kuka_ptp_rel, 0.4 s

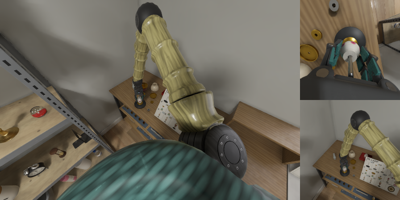R joints 117 17 -3 98 -16 -18 28, 713 -390 93, 0 0 -100, 49 87 1, 53. Torso joints 794. Base. Head -39 50. Camera 111 -49 878, 50 -40 -76, -62 -78 0

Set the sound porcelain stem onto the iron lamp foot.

PTP_REL {A1 -0.41, A2 0.15, A3 0.14, A4 -0.38, A5 0.01, A6 -0.01, A7 -0.12}
GRIP(45.1)
